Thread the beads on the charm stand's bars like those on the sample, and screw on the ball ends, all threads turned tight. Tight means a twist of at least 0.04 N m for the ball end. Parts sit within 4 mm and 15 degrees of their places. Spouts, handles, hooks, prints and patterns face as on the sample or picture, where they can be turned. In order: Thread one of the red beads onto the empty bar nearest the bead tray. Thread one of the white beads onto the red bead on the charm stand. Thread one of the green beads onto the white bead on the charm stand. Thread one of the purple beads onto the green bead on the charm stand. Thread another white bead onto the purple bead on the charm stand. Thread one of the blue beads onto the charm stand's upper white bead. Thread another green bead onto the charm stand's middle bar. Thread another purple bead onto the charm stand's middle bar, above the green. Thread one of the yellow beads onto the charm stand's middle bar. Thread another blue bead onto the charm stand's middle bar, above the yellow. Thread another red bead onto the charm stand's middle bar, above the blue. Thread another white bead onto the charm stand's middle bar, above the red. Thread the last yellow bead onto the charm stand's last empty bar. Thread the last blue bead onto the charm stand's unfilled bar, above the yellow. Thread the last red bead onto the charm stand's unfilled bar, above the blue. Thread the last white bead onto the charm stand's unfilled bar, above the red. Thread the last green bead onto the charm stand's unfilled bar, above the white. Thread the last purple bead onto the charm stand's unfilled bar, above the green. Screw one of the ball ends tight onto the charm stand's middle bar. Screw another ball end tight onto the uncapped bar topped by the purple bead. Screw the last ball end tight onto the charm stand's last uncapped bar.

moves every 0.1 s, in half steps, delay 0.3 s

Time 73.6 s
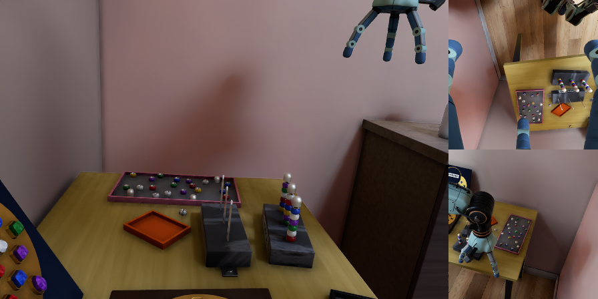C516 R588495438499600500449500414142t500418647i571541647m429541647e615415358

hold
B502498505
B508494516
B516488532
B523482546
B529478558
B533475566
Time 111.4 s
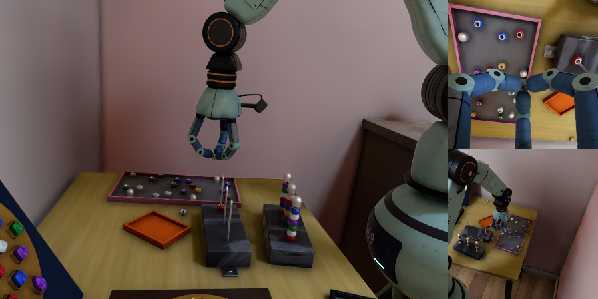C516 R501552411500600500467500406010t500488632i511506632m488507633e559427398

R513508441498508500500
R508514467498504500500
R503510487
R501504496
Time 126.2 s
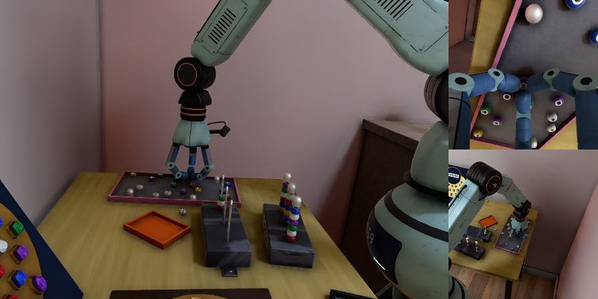C516 R485574434500600500496500400010t500487633i512507633m490506633e540445411

R533436430500520498500
R534442428500520498500
R535450424498520499500
R536458421498520500500
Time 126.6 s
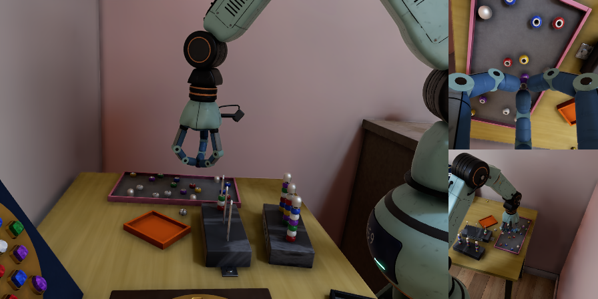C516 R492560420499600501482500402010t500487633i512507633m490506633e551433402

R538474419500520500500
R536490421500518498500
R527506442498514499500
R515514468498508499500
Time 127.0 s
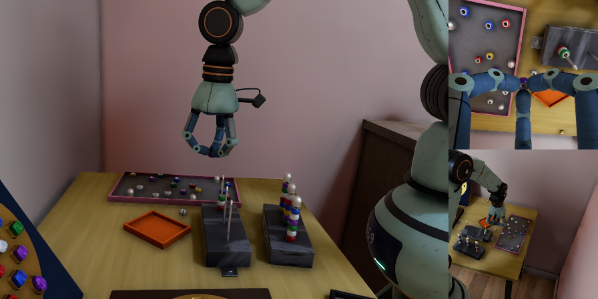C516 R500549403499600500467500405010t500487633i512507633m490506632e562425394

R507510486
hold
hold
hold
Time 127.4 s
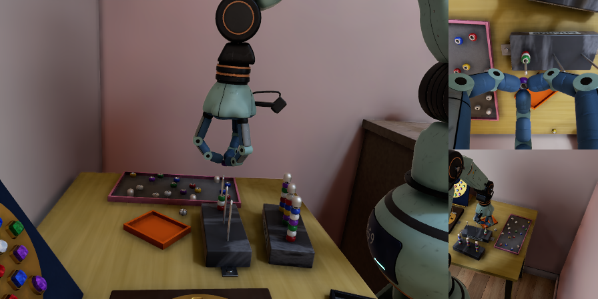C516 R505551392500600500459500409010t500487633i512507633m490506632e564424392

R496510501
R496518501
R498520500
R500516500
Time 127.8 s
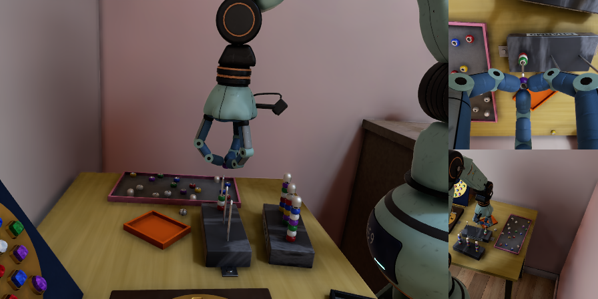C516 R505551392500600500459500409010t500487633i512507633m490506632e563425392

R500516500
R500522500
R500534500
R500544500
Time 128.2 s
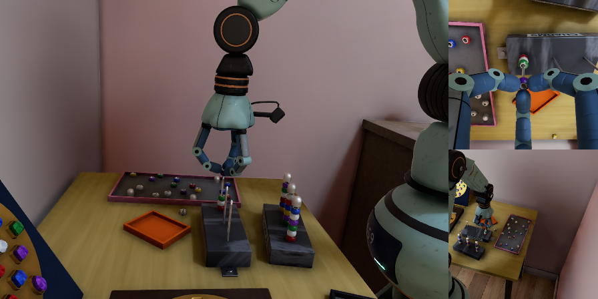C516 R505555392500600500459500409010t500487633i512507633m490506632e560426392

R500538500
R500524500t500501499m501499499
R500510500t500500499i500500499m500499500
Rt500499500i501501500m499501500
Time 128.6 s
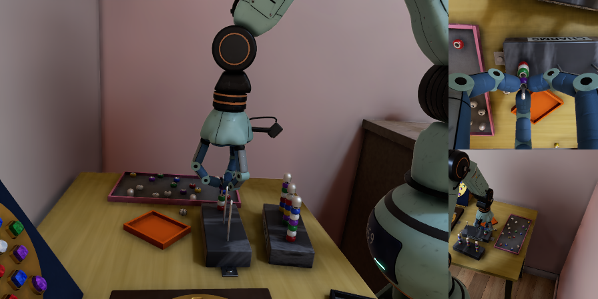C516 R505563392501600500459500409010t500487633i511507633m489506633e554430392

Rt500497500i503502500m497502500
Rt500495500i504502500m496503500
Rt500496500
hold
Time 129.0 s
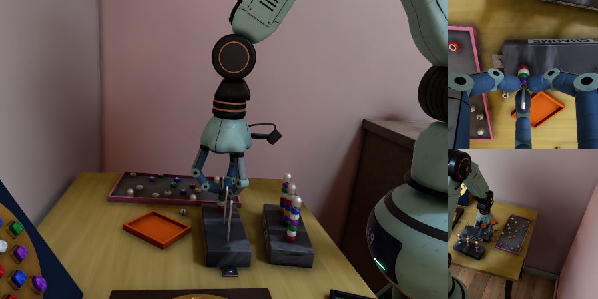C516 R505565392500600500459500409011t500486632i512508632m489507633e553431392

hold
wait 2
R500478500
R500454500
R497436503
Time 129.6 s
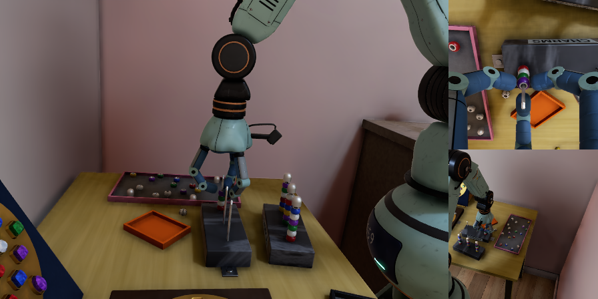C516 R505565392500600500459500409019t500483632i515509632m485509633e553431392

R489434507
R468456520
R443486536500502500500
R423508547
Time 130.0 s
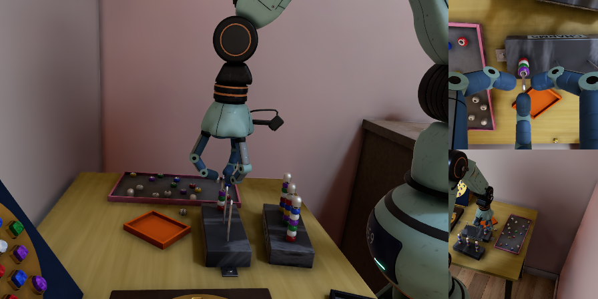C516 R504554393500600500459500409019t500483632i515509632m485509633e561425392

R414520554
R412532554
R414542554502502501500
R420550552
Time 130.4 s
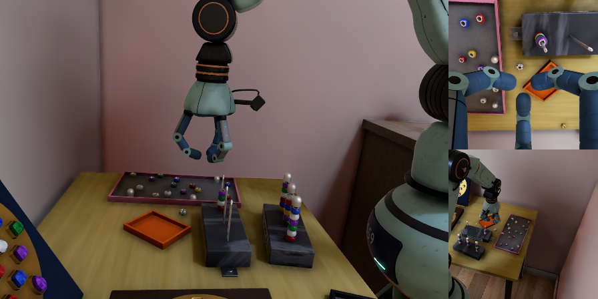C516 R491551401500600499458500409019t500483632i515509632m485509633e552431396

R422556550500502502500
R423560549
R428558544500502502500
R446548534
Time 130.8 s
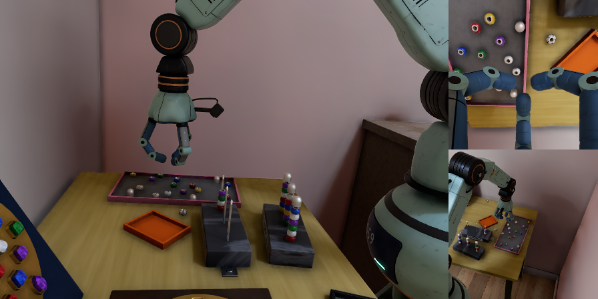C516 R473561413501600500458500409019t500483632i515509632m485509633e537446402

R466536521
R486520510
hold
hold
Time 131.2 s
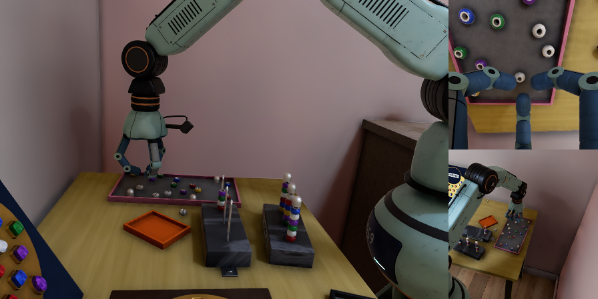C516 R459572421501600499457500410019t500483632i515509632m485509633e527460407

R500500498
R500502498
R499512496
R499524494
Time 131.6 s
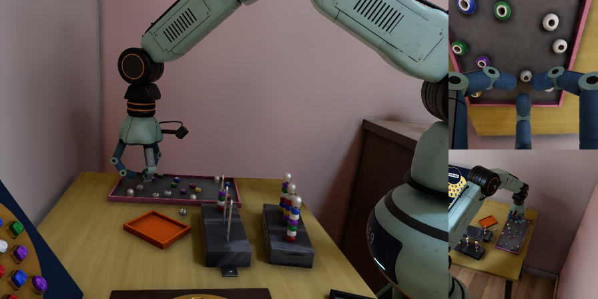C516 R458574422500600500457500410019t500483632i515509632m485509633e527461407

R499526496
R500520498
hold
R500504500
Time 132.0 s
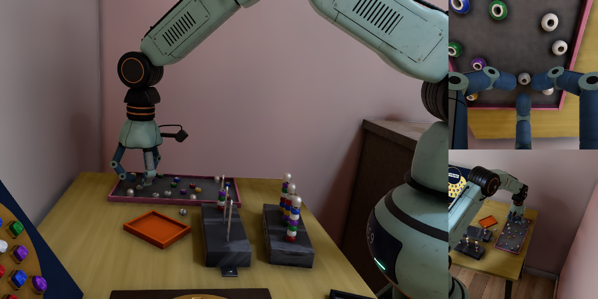C516 R458577421500600500457500410019t500483632i515509632m485509633e525463407

Rt500505500i496497500m504497500
hold
Rt500505500m504497500
Rt500504500i496498500m505497500
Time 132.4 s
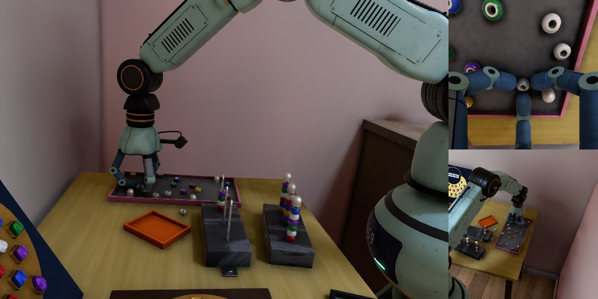C516 R458579421500600500457500410019t500483632i515509632m485509633e525464407

Rt500499500i496498500m501500500
Rt500500499i499499499m502499498
Rt500501499i498499498
hold
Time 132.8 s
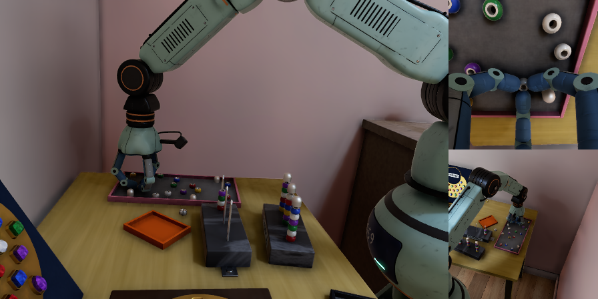C516 R458579421500600500457500410010t500487633i512507633m489506634e525464407

Ri499500499
hold
Rt500501499
R502498500
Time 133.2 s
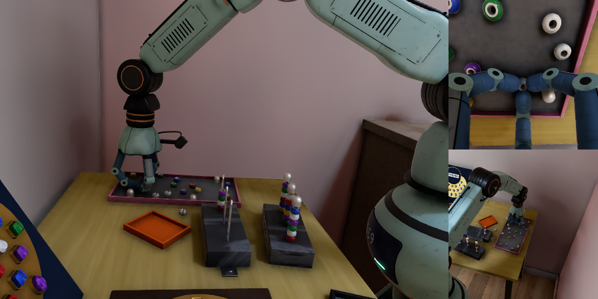C516 R458579421500600500457500410010t500487633i511506633m489506632e525464407

R507480496
R518462489
R539444476
R559436463
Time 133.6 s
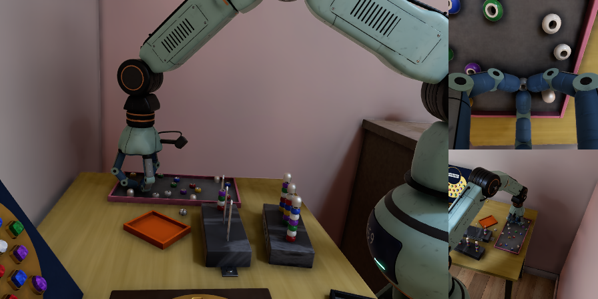C516 R458579421500600500457500410010t500487632i511506632m489506632e526462406

R568434459500498500500
R570436456
R574438455500498498500
R576442455
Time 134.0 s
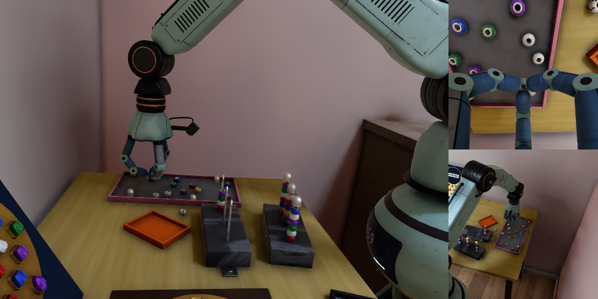C516 R468566415499600500457500410010t500487632i511507632m489506632e536447402

R579448452
R582458449500498498500
R584476447
R582492449
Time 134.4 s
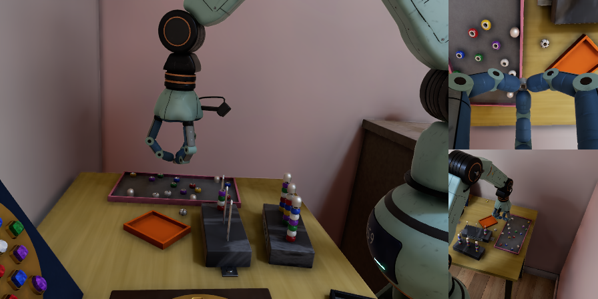C516 R484553405499600500458500409010t500487632i511507632m489506632e551432396

R561506463
R536514479
R516512490
R503504497
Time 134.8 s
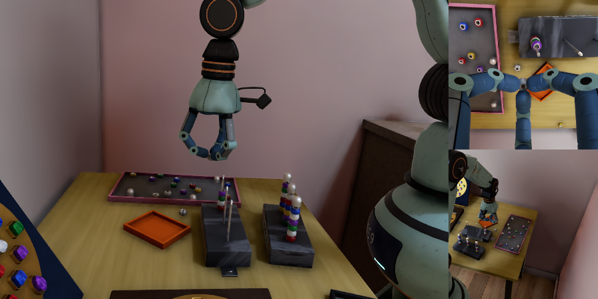C516 R502549394499600500459500409010t500487632i511507632m489506632e563425392

hold
hold
R500510500500498500500
R500518500
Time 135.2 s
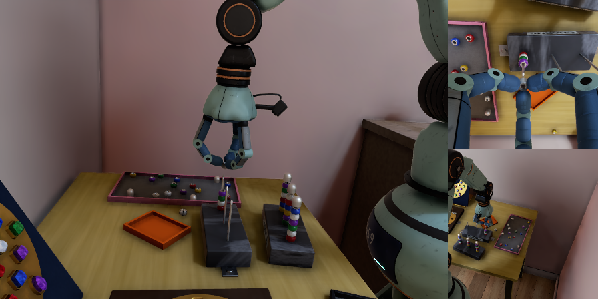C516 R505551392500600500458500409010t500487632i511507632m489506632e563424392

R500520500
R500520500
R500526500
R500534500t500502499i499499499m501499500
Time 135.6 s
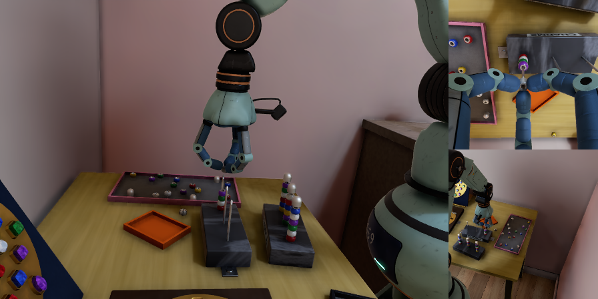C516 R505554392500600500459500409010t500487632i511507632m489506632e561426392

R500534500
R502524500t500501499
R502512500t500500499m500500499
R500504500t500498500i501501500m499501499
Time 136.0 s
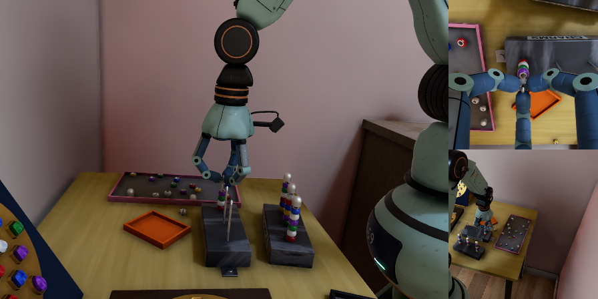C516 R505560392500600500459500409010t500488632i511506632m489507633e556428392

Rt500496500i503502500m497502499
hold
Rt500497500i503502500
Rt500498501
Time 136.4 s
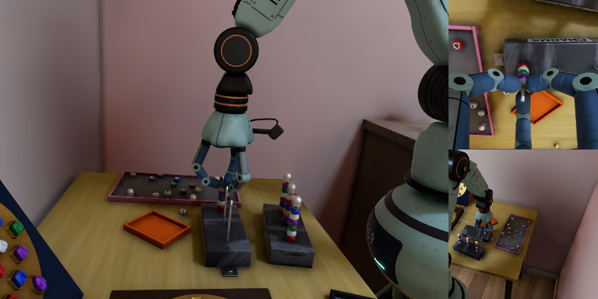C516 R505562392500600500459500409012t500486632i512507632m488507632e555429392

hold
hold
R500482500
R500462500
R501448504
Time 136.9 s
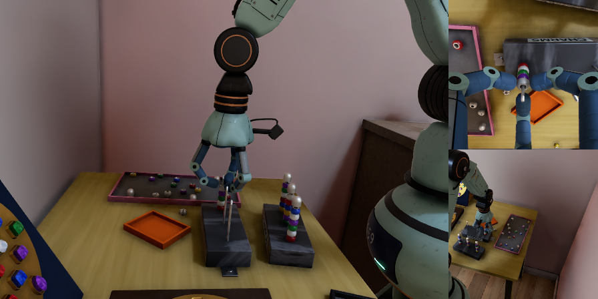C516 R505562392500600500459500409018t500483633i515509632m486508632e555429392

R500448510500498498500
R500464533500492498500
R499490556499488496500
R499518572501484496500
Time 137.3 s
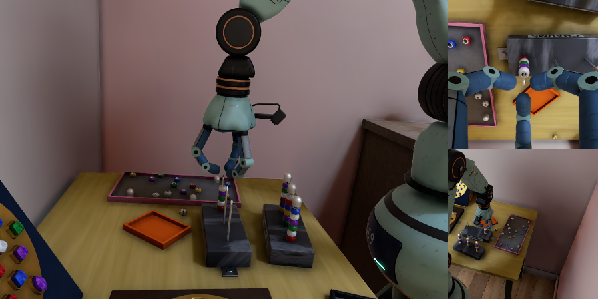C516 R505552393500600500460500408018t500483633i515509632m486508632e562425392

R498538579501480496500
R498554577499478494500
R500564570499478494500
R499566564501480496500
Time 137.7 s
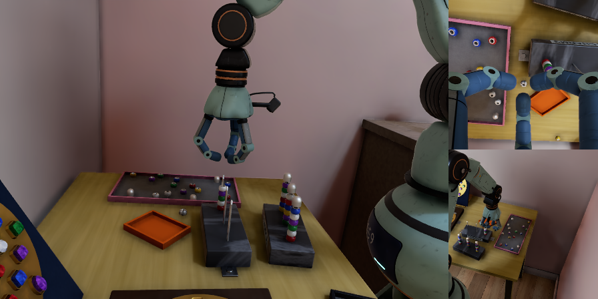C516 R505555407503600500471501404018t500483633i515509632m486508632e559427397

R500564558501482498500
R502552541501486498500
R502536524500492500500
R500518510500496500500
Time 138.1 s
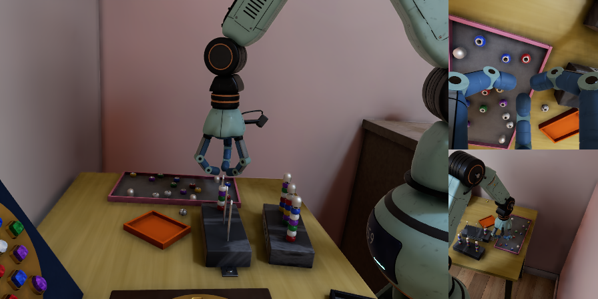C516 R505569422507600499486500401018t500483633i515509632m486508632e548436406

hold
hold
hold
R501512504
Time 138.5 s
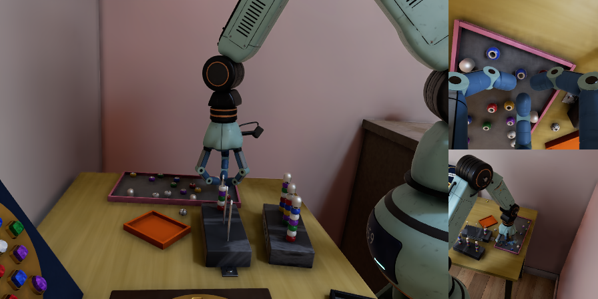C516 R505574425507600500490500400018t500483633i515509632m486508632e545439408

R503524505
R503526503
R500520502
R500510500
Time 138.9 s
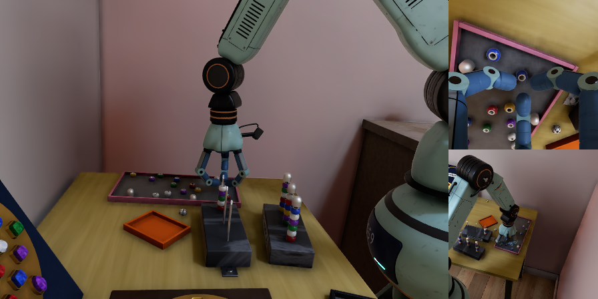C516 R506576426507600500490500400018t500483633i515509632m486508632e544441409

R500504500
hold
Rt500506500i496498501m504498501
hold
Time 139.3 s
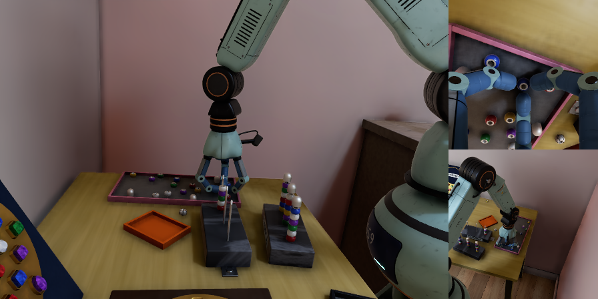C516 R506579426507600500490501400018t500483633i515509632m486508632e542442410

Ri496498500m504498500
Rt500505500i495497500m505497500
Rt500502500i498498500m505497500
Rt500501498i498498498m502498498
hold
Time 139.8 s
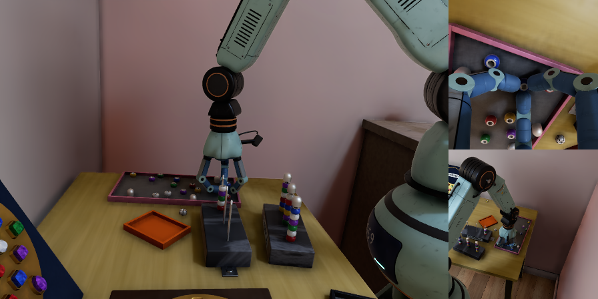C516 R506579426507600500490501400010t500488633i512507633m489507633e542442410

Rt500501498i497499497m501499497
hold
hold
R501482494500502502500
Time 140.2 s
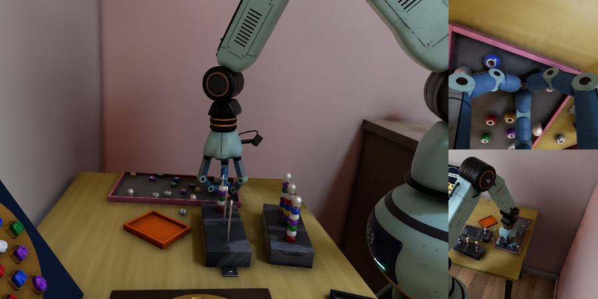C516 R506579426507600500490501400009t500487633i512506633m489506633e542442410

R501460485500506502500
R501440469500510502500
R499430453500516502500
R498426443501518504500
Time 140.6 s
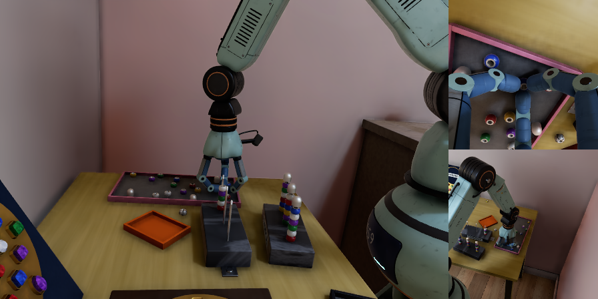C516 R506576425506600500489501401010t500488633i511507633m489506633e545439408

R499426438501518504500
R500428432501520504500
R499436428501522504500
R499458426499520502500
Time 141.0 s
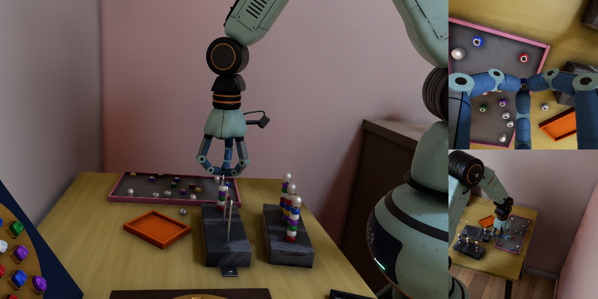C516 R505561415504600500477501403010t500488633i511507633m489506633e556429400

R500480430499516502500
R499500447499510502500
R498512467499506502500
R501510485
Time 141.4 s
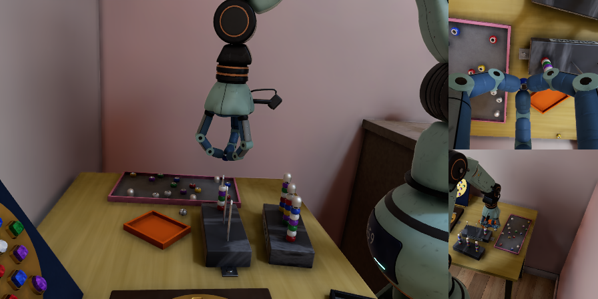C516 R505549399501600501463501407010t500488633i511507633m489506633e564424393

R499504496
hold
R500500500i498498498m502500500
R500502500
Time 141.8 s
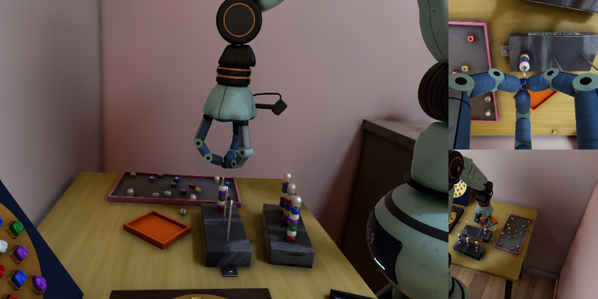C516 R505551392500600500459500409010t500488633i511507633m489506633e564424392

R500508500
R500516500
R500520500
R500518500
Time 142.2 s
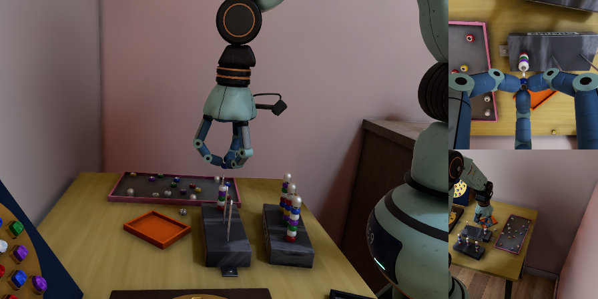C516 R505551392500600500459500409009t500488633i511506633m489507633e563425392

R500518500
R500522500
R500522500
R500518500
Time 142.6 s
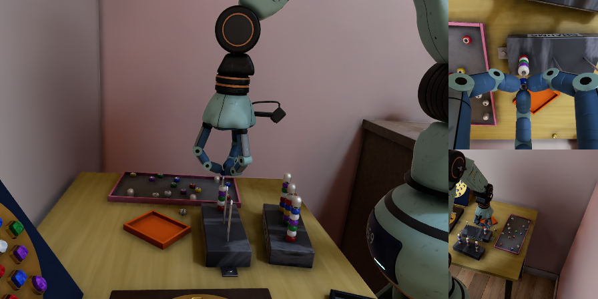C516 R505555392500600500459500409009t500488633i511506633m489507633e560426392

R500510500t500501500i499500500m501500500
R500504500t500499500i501501500m499501500
Rt500496500i503502500m497502500
Rt500495500i504502500m496502500
